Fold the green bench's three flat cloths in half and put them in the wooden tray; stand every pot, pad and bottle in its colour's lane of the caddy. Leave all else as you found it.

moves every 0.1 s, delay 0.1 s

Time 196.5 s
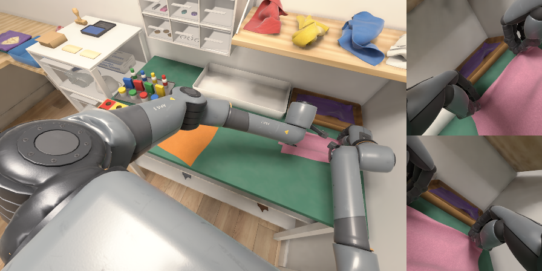C556 R635643340518594529550465580000t516550620i524553624m506556625r487549621e579615225 L596644359506600507441509420005t517463624i524443625m506443625r487443621e490581324

Lt500512500i501488500m500488500r499489500
Lr499492500
Lm500497500
Lr500498500
hold
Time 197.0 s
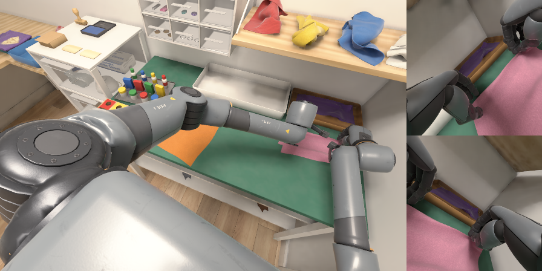C556 R635643340518594529550465580000t516550620i524553624m506556625r487549621e579615225 L596644358506600507441509420028t516475624i526431625m506431625r485431621e490581324

Lr500499500
L500500500499500501500
L501500501498501502500t500501500i500499500m500499500r500499500
L503500503497501503500
L503500503496500503500t500502500i500499500m500498500r500498500
L503500502496500503500i500499500r500499500
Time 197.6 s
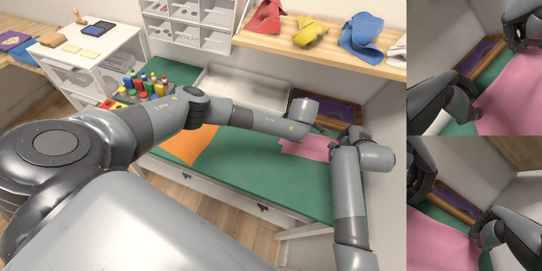C556 R635643340518594529550465580000t516550620i524553624m506556625r487549621e579615225 L597645359502600502440503420030t516476624i526430625m506430625r485429621e493579323

L502501503497500502500
L501503502498500501500
L501505501499500501500
hold
hold
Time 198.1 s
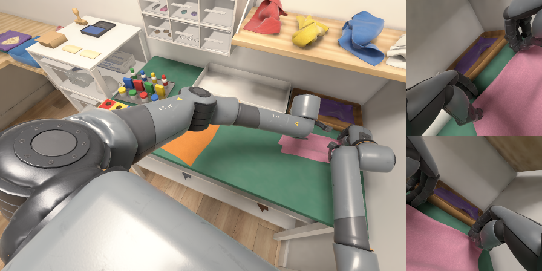C556 R635643340518594529550465580000t516550620i524553624m506556625r487549621e579615225 L598646360499600499440498420032t516477624i526429625m506429625r485429621e496579321

L500500500
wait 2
L500501500
L500502500
L500502500
L500503500
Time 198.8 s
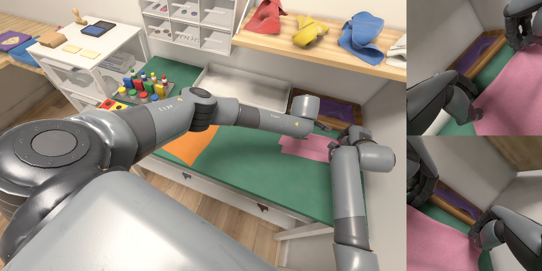C556 R635643340518594529550465580000t516550620i524553624m506556625r487549621e579615225 L598647360499600499440499420032t516477624i526429625m506429625r485429621e496579321

L499503500
L499503499
hold
hold
L500504500
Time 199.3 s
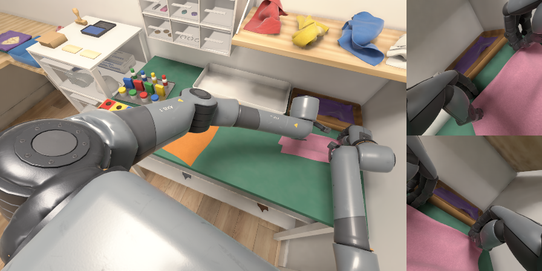C556 R636643340518594529550465580000t516550620i524553624m506556625r487549621e579615225 L598648360500600499440499420032t516477624i526429625m506429625r485429621e496580321

hold
Lt501500500
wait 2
L499504499501500500500
L498503499503500498500i500499500
L498503499503500498500
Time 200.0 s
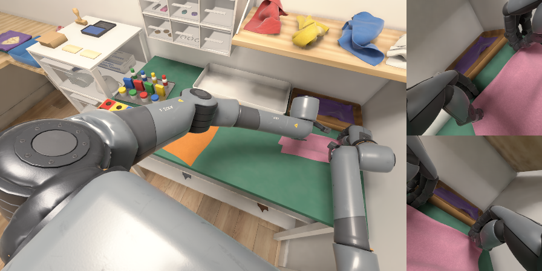C556 R636643340518594529550465580000t516550620i524553624m506556625r487549621e579615225 L598648360500600501440501420032t516477623i526429625m506429625r485429621e495580321

L499504500
hold
hold
Lt501501501
L499504500
hold
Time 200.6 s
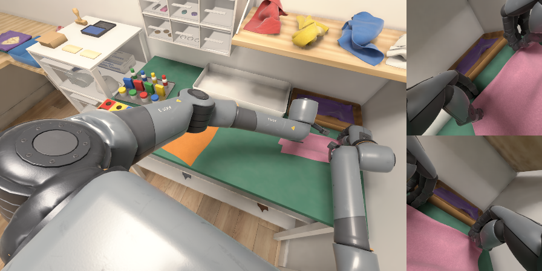C556 R636643340518594529550465580000t516550620i524553624m506556625r487549621e579615225 L598647360502600503440503420032t517477624i526429625m506429625r485429621e495580322

L499504500
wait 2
L500504501t501499500i500502500m500502500r500501500
hold
L500504501t500498500i500501500m500501500r500504500
L501503502t501492498i500503499m500501499r501506500
Lt500496500i500502500m500502500r500502500
L501503502t501493499i500503500m500502500r500503500
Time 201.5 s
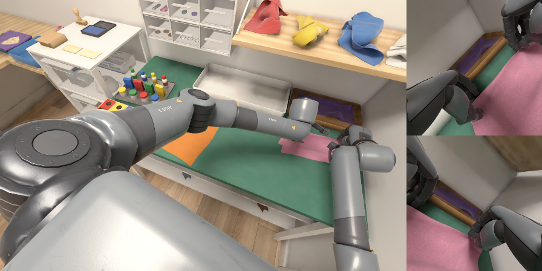C556 R636643340518594529550465580000t516550620i524553624m506556625r487549621e579615225 L598647361501600503440503420027t517474623i525432624m506431624r486434621e495580321

L501502502t501485496i499507498m500504499r500502500
L501503502t503472491i499514496m500508498r500504500
L501502502t503475491i499513496m500508498
L501500502t503479491i499513496m500508498r500503500
Lt499514505i501494503m500497502r500501500
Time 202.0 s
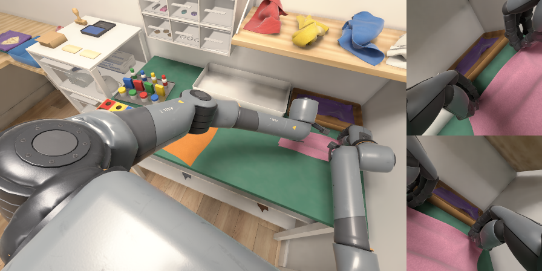C556 R635644340518594529550466580000t516550620i524553624m506556625r487549621e579615225 L598648361501600503440503420000t518455618i525441622m506440622r486437621e496580320

Lt500505503i500500501m500498502r500503500
Lt501497499i500505499m500502500r500504500
Lt499509502i500497501m500499500r500498500
Lm500498501
L500501500t499512503i501494502
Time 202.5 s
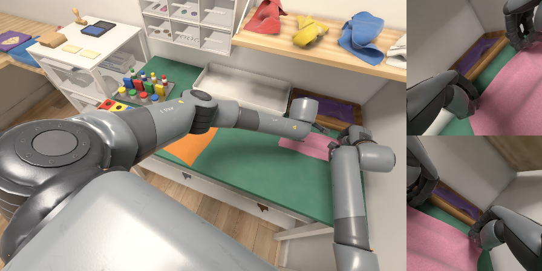C556 R635643340518594529550465580000t516550620i524553624m506556625r487549621e579615225 L599648362502600503440503420004t517461621i525441623m506439624r486439621e496580320

Lt499509502
L499503500t499509502m500499500
Lt499509502
Lt499509502
Lt499510502
L500500500t499511502
hold
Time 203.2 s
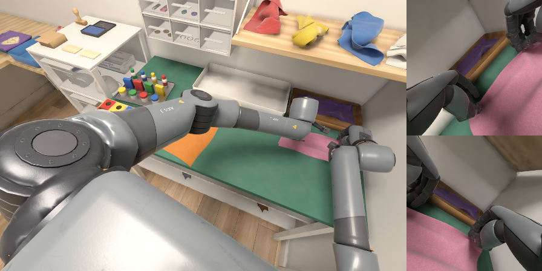C556 R636643340518594529550465580000t516550620i524553624m506556625r487549621e579615225 L599647362502600503440503420017t517470623i525436625m506437625r486437621e497580320

Lt500508502i500501500
Lt500505501
Lt500504501
Lt500502501
Lt500500501i500501500m500501500r500501500
Lt500495499i500503499r500505500
Lt500494499i500502500r500502500
Lt500493499r500504500
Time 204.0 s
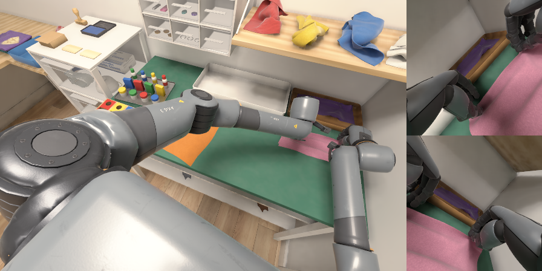C556 R636643340518594529550465580000t516550620i524553624m506556625r487549621e579615225 L599647362502600503440503420016t516471624i525439624m506438625r486440621e497580320

Lt501489497i500503499m500501499r500504500
L499502500t502483494i499508497m500504498
Lt503477492i499512496m500506498
Lt502480492i499511496m500506498
L500500500t503481491i499512495m500505498
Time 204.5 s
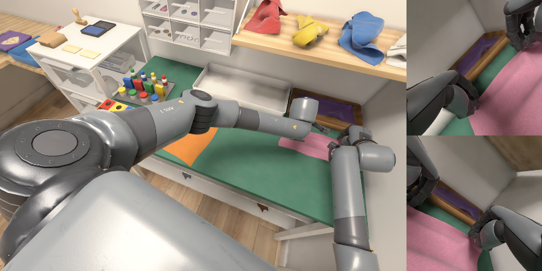C556 R635643340518594529550465580000t516550620i524553624m506556625r487549621e579615225 L599648362502600503440503420000t517455620i524443624m506443622r487444621e496580320

L500501500t503485493i499512495m500503499r500502500
L500502500t502489496i499510497m500502500
L500503500t502492497i499508497m500501500
Lt501495498i499506498m500501500
Lt501498500i500504499m500500501r500501500
L500502500t501500500
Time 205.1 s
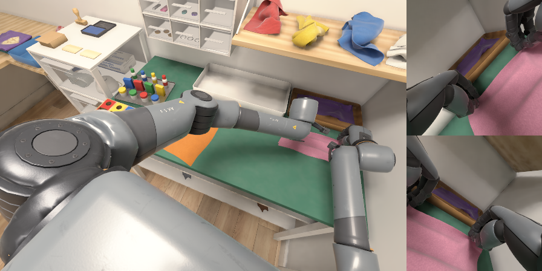C556 R636643340518594529550465580000t516550620i524553624m506556625r487549621e579615225 L599648362502600503440504420000t516457621i524444624m506443624r487446621e497580320

Lt502494498i500506498m500501500
Lt502491497i499507498m500502499
Lt503482492i499513495m500505498
L499503499t505473485i498518491m500508496
Lt505472485i498519491m500508496r500501500
hold
hold
Li498520491m500508496r500501500
hold
Lt505473485
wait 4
L499499499501500499500
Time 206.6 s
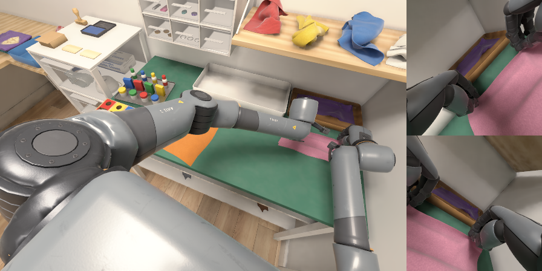C556 R636643340518594529550465580000t516550620i524554624m506556625r487549621e579615225 L599648362502600503440504420000t516454621i524443624m506444623r487448621e496581320

L498496498502500498500
L498492499504500497500
L498489498505500496500
L498490498506500495500
L498492498507500494500
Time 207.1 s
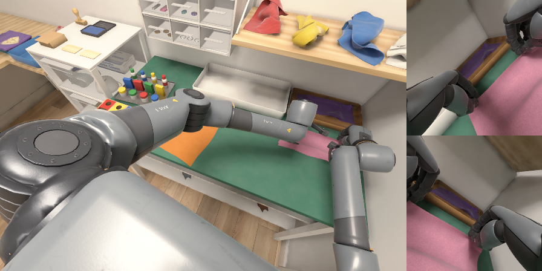C556 R636643340518594529550465580000t516550620i524554624m506556625r487549621e579615225 L598644361509599511441514421000t516454621i524443624m506444623r487448621e491582323

L498495499507499495500
L499497499506500496500i498521491
L499499499505500496500
L499499499503500497500m500509496r500501500
Li498521490
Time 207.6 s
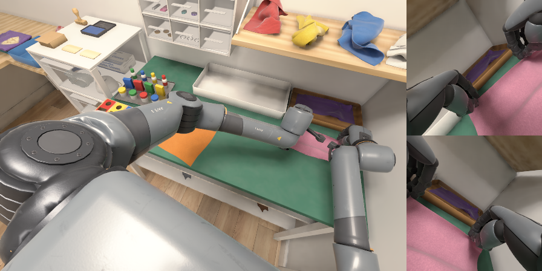C556 R635643340518594529550465580000t516550620i524554624m506556625r487549621e579615225 L598642361516596521442527423000t516454621i524444625m506444623r487448621e487584323

Lt506472484
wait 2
R501497501501500499500 L500497498502500499500
R502493502502501499500 L499494497504500497500
R503488504503502498500 L498490495506501496500
R504485505504502497500 L499486495507501495500e491499504
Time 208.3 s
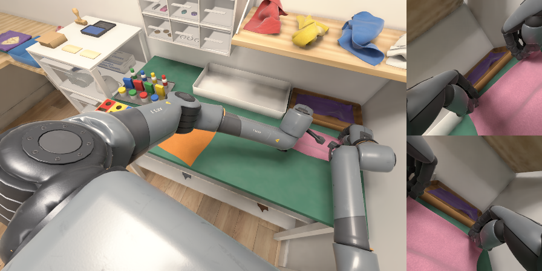C556 R636641340520593531550463578000t516550620i524554624m506556625r487549621e579615226 L597640360519595525443532424000t516454621i524444625m506445623r487449621e484585324

R505482503505502497500 L500482495508501494500e493498505
R505480501506501497500 L502480497508501494500
R505481499505501496500 L503481498506501495500
R505483498504501497500 L503483498505501496500
R503486498504501498500 L503487499504501497500
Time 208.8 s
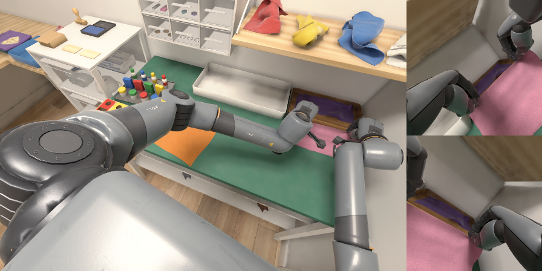C556 R639631342526588539550453573000t516550620i524553624m506556625r487549621e578616226 L599630358529588537445547431000t516454621i524444625m506445623r487449621e482584326

R502491499503501498500 L502491501502501498500
R501496499 L501495501
hold
hold
hold
B501500500
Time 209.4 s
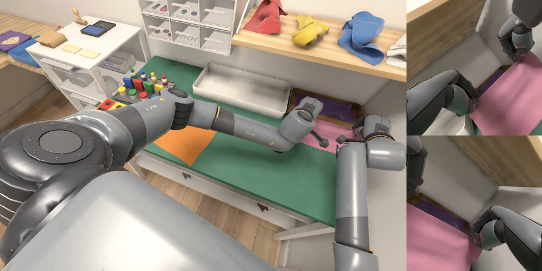C556 R640628341528587541549450571000t516550620i524554624m506556625r487549621e577616225 L600626358531587539446550432000t516454621i524444625m506445623r487449621e482584326

B509500500
B524500499
L501502502500500500500 B539500498
B548500498
B549500498
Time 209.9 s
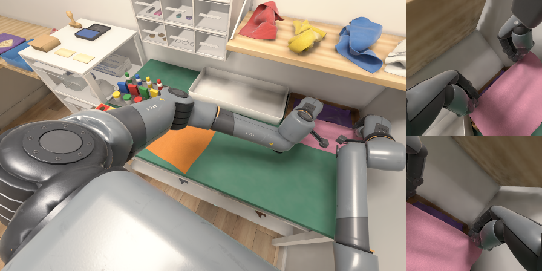C556 R640628341528587541549450571000t516550620i524554624m506556625r487549621e577616225 L600626358531586539446550433000t516454621i524444625m506445623r487449621e482584326

B542500498
B528500498
B512500499
hold
hold
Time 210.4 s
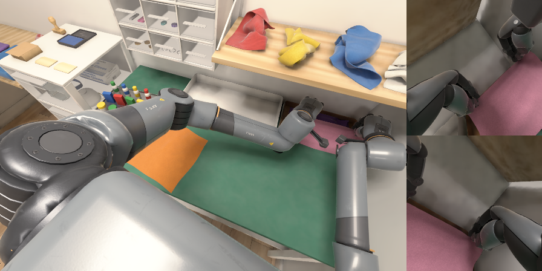C556 R640628341528587541549450571000t516550620i524554624m506556625r487549621e577616225 L600627358531587539446550433000t516454621i524444625m506445623r487449621e481584325

hold
hold
hold
hold
hold
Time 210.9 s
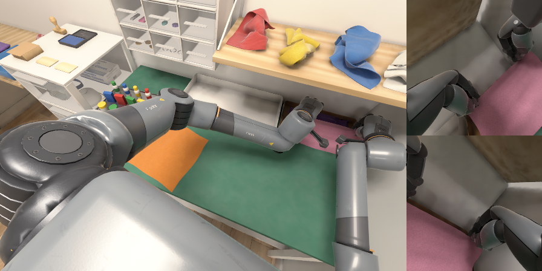C556 R640628341528587541549450571000t516550620i524554624m506556625r487549621e577616225 L600626358531586539446550433000t516454621i524444625m506445623r487449621e482584326

R500501502 L500501502
R502503505e506497502 L502502505
R503504509e510495503 L503504508
R504505511e509495507 L503505510
R504506512500501500500e505495511 L503506512499501500500
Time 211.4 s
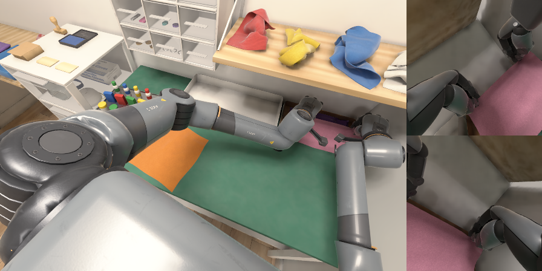C556 R641630345528587541549450571000t516550620i524554624m506556625r487549621e580614227 L601628361531586539446550433000t516454621i524444625m506445623r487449621e483584325

R505507513499501500500e502495513 L504507513
R505507514 L504508513
R505507513 L505508513
R505508513500500501500e506493512 L505507513500500501500
R505508513e510491510 L504508513
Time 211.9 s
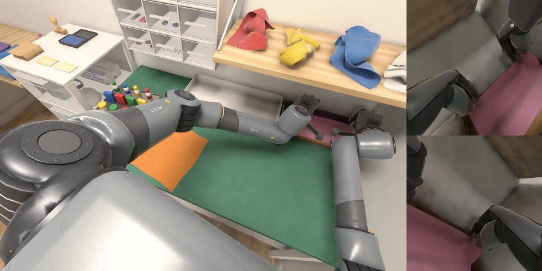C556 R643634352528587540550451571000t516550620i524554624m506556625r487549621e582611235 L603632369531587538445549433000t516454621i524444625m506445623r487449621e487584324

R505508512e507492512 L504508513499500500500
R505509512499500500500e503492514 L505508512
R505509513 L504509512
R505509512 L504510512
R504509511 L504509512500500501500
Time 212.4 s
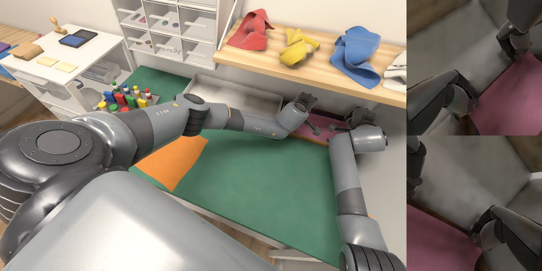C556 R646639359528588539550452572000t516550620i524553624m506556625r487549621e584606242 L606637376531588537445548432000t516454621i524444625m506445623r487449621e493584320

R504508510499501501500e504491512 L504508510499500501500
R503506507e506492508 L503506507
R503504504500500500500e504494505 L502504504
R501502502e502497502
L500500500
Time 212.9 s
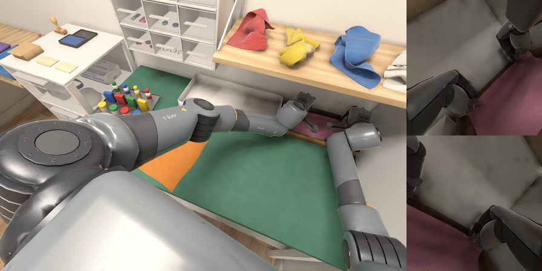C556 R647642363527588538551453572000t516550620i524553624m506556625r487549621e585603246 L607640379530588536444547432000t516454621i524444625m506445623r487449621e498584317

hold
hold
R501502501 L500502502
R502504503 L500504503
R502504503 L501505503
R502504503 L501504503
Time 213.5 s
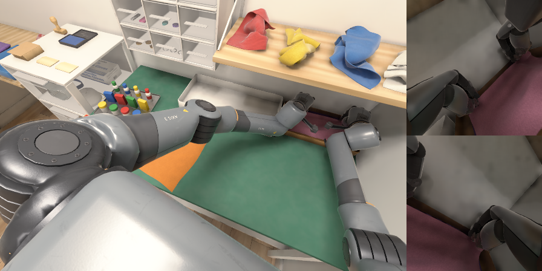C556 R648643364527588539551453572000t516550620i524553624m506556625r487549621e585602248 L607642380530588536444547432000t516454621i524444625m506445623r487449621e499584315

Rt504516492i499487494m500491495r500502500 L501502502t504480490i499516493m500506497r500499500
Rt502500499i500496498m500497497r499506500 Lt502497499i500506498m500501500r500495500
Rt501488503i500503500m500501499r499508500 L500500500t501508502i500499500m500498501r499493500
Rt501486504i500504501 Lt501510502i500498500
R500500500i500503501m500502501 L500500500t501510502m500498501
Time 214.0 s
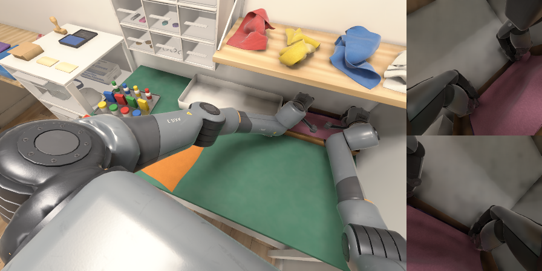C556 R648644364527588539551453572000t516543621i524555624m506556624r487556621e585601249 L608643381530588536444547432000t516458622i524444625m506444624r487444621e501584314

Rt501493501i500504500m500503500r500504500 Lt500507501i500497500m500497500r500497500
Rm500503500 Li500497500m500497500
Rt500498500
hold
R500500501t500497500i500503500m500503500r500503500 Lt500503500i500497500m500497500r500497500
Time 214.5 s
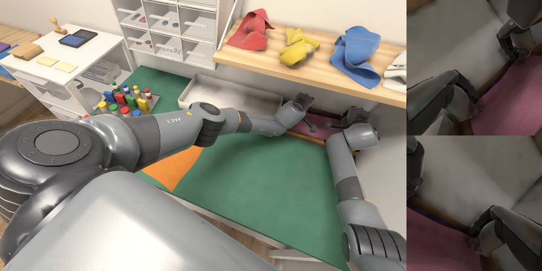C556 R648644364527588539551453572010t517533624i525560624m506560624r486560621e585601249 L608643381530588536444547432011t517467623i525440625m506440624r486440621e501584314

Rm500503500
Lt500502500
hold
Rt500497500i500503500m500503500r500503500 Lt500503500i500497500m500497500r500497500
L500500501
hold
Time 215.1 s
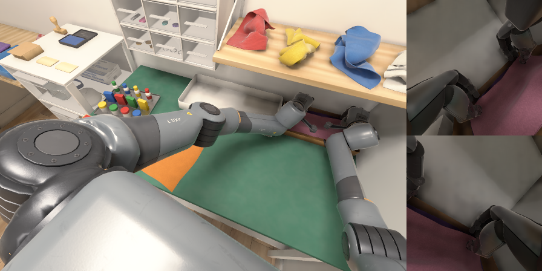C556 R648644364527588539551453572019t517529623i525565624m506565624r486565621e585601250 L608643381530588536444547432020t516471623i525435625m506435624r486435621e501584314

hold
Rt500497500i500503500m500503500r500503500 Lt500503500i500497500m500497500r500497500
R500499500 L500499500
Li500498500
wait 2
L500500500
R500500500
hold
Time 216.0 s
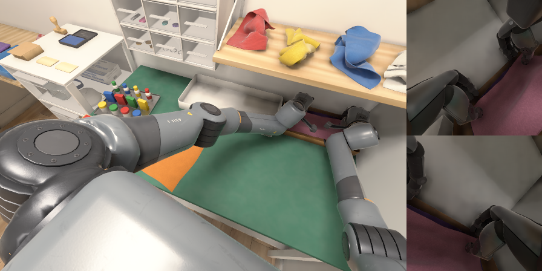C556 R648644364527588538551453572026t517526623i525568624m506568624r486568621e585601250 L608643381530588536444547432027t516475623i525432625m506432624r486432621e501584314

hold
R500496500t500499500i500501500m500501500 L500496500i500499500r500499500
R499492500t500497500i500502500m500502500r500502500 L499492499t500502500i500498500m500498500r500498500
R499487499499500500500m500502500 L498487498i500498500
R498484498t500497500i500503500m500503500r500503500 L498484497t500503500i500498500m500497500r500498500
R496483495t500498500 L498483495i500498500r500498500
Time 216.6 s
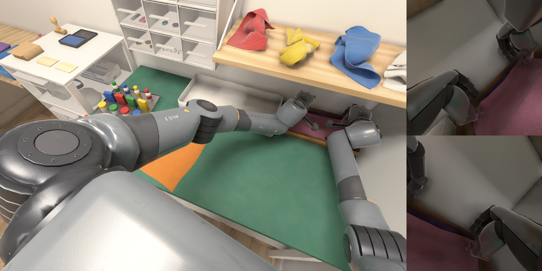C556 R648640364527588538551453572030t517523623i526570624m506570624r485570621e586601248 L607638381530588536444547432030t516476623i526430625m506430624r485430621e497583318

R495485493t500497500i500503500m500503500r500503500 L497484493t501503500i500498500m500498500r500497500
R495485491500499499500 L495485491t501503500i500497500m500498500r500497500e486494513
R494486488501499499500t500497500i500503500m500502500r500503500 L493486488501500500500m500498500e485495513
R493487484m500502500 L491488485501499500500t500503500i500497500m500497500r500498500e484498510
R492489481501500500500t500497500i500502500m500503500r500502500 L490489483501499500500r500498500e484501508
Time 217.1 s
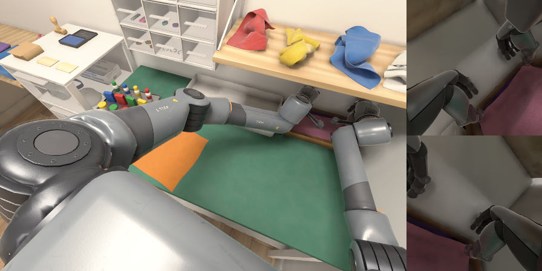C556 R645632359528588539550452572037t517520623i526574624m506574624r485574621e588606239 L605630375530588537445548432037t517480623i526426625m506427624r485426621e489581324

R491491481501499499500i500502500r500502500 L490491482501499499500t500503500i500498500m500497500r500497500e485502507
R492494481501499499500t500498500i500502500m500502500 L491494482i500498500
R494496485 L493496485501500499500
R496498490501500500500 L495498490
R498499495 L497499495
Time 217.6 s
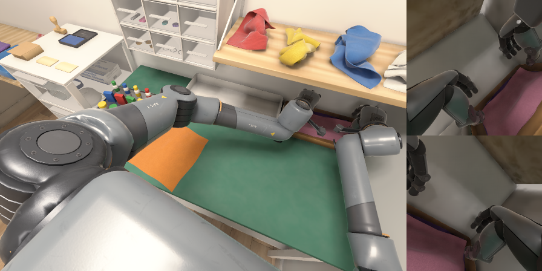C556 R641628350528587541549450572043t516517623i526577624m506577625r485576621e587610229 L600626366531587539446550432043t517483623i526424625m506423624r485423621e482582326

hold
hold
hold
B496500500
B485500500
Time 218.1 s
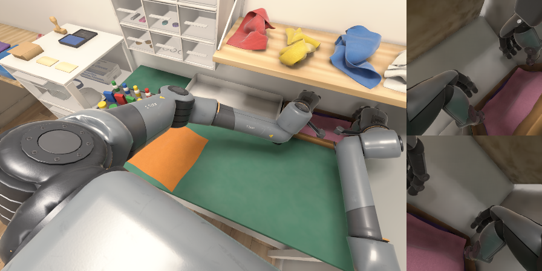C556 R641628349528587541549450572043t516517623i526577624m506577625r485576621e587611228 L600626366531587539446550432043t517483623i526423625m506423624r485423621e482582326

B469500500
B456500500
B449500500
B447500500
B452500500
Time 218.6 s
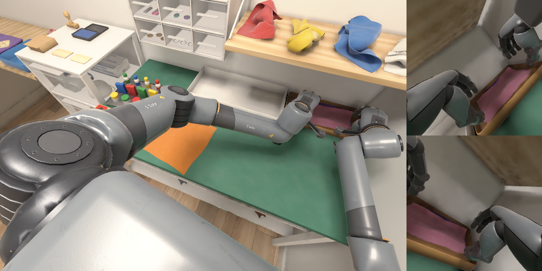C556 R641627350528587541549450572043t516517623i526577624m506577625r485576621e588611230 L600625366531586539446550432043t517483623i526423625m506423624r485423621e483583327

B462500500
R501502502 B477500500
B491500502
B497500512
B495500528
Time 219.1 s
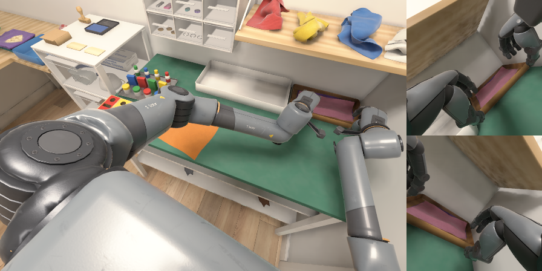C556 R641628349528587541549450572043t516517623i526577624m506577625r485576621e587611229 L600626366531587539446550432043t517483623i526423625m506423624r485423621e482582326

R498500501 L498500501 B491500546
R496496500 B488499558
B486499566
R499500501 L499500501500499500500 B486499567
R500501500500499500500 B486499564
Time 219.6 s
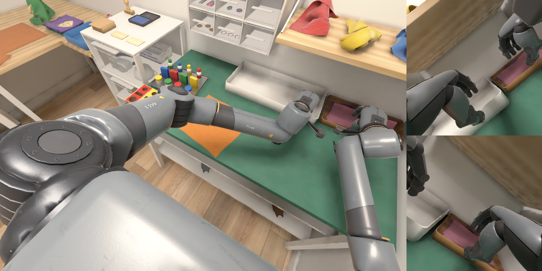C556 R641627350528587541549450572043t516517623i526577624m506577625r485576621e587611229 L599626366531587539447550432043t517483623i526423625m506423624r485423621e482582326

L501500499500500500500 B488499556
R500500499500500500500 B490499544
R501500499 B494500529
L502501499 B497500512
R503501498 L503501499
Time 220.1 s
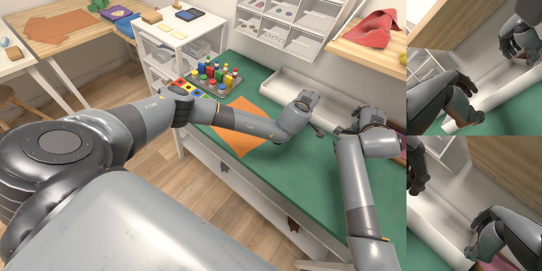C556 R641627349528587541548450572043t516517623i526577624m506577625r485576621e588611229 L600626366531587539447550432043t517483623i526423625m506423624r485423621e483583326

hold
hold
hold
hold
hold
